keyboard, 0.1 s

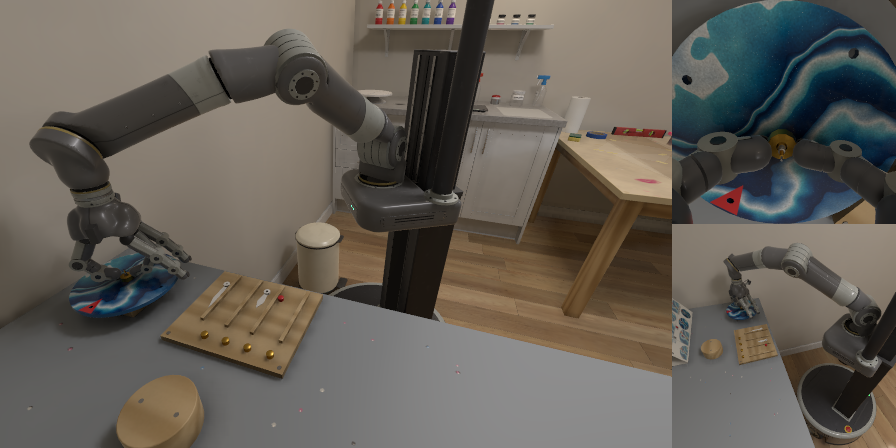R -434 428 509, 0 100 0, 95 0 30, 15, tips 0 -21 158, 30 110 168, 0 17 160, -30 111 168. Base. Camera 486, 1 50 86, 100 -1 0

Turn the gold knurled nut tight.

> z2 thumb 0 -2 0 middle 0 1 0
